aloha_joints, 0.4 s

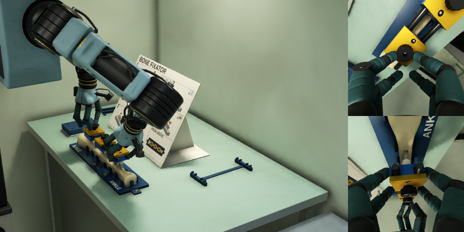R joints 45 47 -93 112 -112 38 61, 303 -26 90, -6 59 -80, -100 -1 7, 48, tips 18 -31 131, 19 34 131, -19 28 130, -19 -28 131. L joints 69 53 -112 127 -123 72 -58, 286 182 114, -5 6 -100, -77 -64 0, 20, tips 19 17 131, 19 -20 131, -19 -13 130, -19 13 130. Torso joints 908. Base. Camera -315 -1367 795, 48 79 -37, 85 -52 0
[1.211, 0.933, -1.963, 2.216, -2.148, 1.258, -1.016, 0.18, 0.019, 0.017, 0.131, 0.019, -0.020, 0.131, -0.019, -0.013, 0.130, -0.019, 0.013, 0.130, 0.789, 0.824, -1.628, 1.946, -1.950, 0.657, 1.061, 0.43, 0.018, -0.031, 0.131, 0.019, 0.034, 0.131, -0.019, 0.028, 0.130, -0.019, -0.028, 0.131, 0.908, 0.000, 0.000, 0.000]

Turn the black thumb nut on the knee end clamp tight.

[1.374, 0.880, -2.134, 2.213, -2.184, 1.177, -1.988, 0.05, 0.019, 0.015, 0.130, 0.019, -0.014, 0.129, -0.019, -0.014, 0.130, -0.019, 0.015, 0.130, 0.790, 0.823, -1.628, 1.947, -1.952, 0.659, 1.063, 0.30, 0.018, -0.028, 0.130, 0.018, 0.027, 0.130, -0.020, 0.028, 0.130, -0.019, -0.027, 0.131, 0.908, 0.000, 0.000, 0.000]
